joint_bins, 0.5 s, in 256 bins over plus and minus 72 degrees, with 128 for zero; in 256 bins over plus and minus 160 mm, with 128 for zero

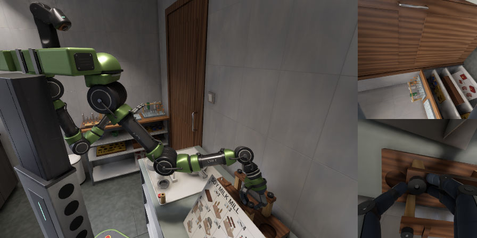R joints 68 31 73 -27 -75 -137, 273 -812 174, 0 1 -100, 36 93 1, 30, tips 0 -24 145, 12 22 146, -12 23 147. L joints -18 5 127 -2 -101 -2, 598 57 341, 90 -28 -33, -30 14 -94, 126, tips 0 103 127, 12 -102 129, -12 -102 129. Torso joints 708. Base. Camera -381 -786 805, 83 43 -36, 46 -89 -1

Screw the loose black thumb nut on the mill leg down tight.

128 128 129 131 130 122 10 128 148 119 128 113 122 128 112 122 128 128 128 128 128 128 255 128 128 128 128 128 128 128 128 128 128 128 128 128
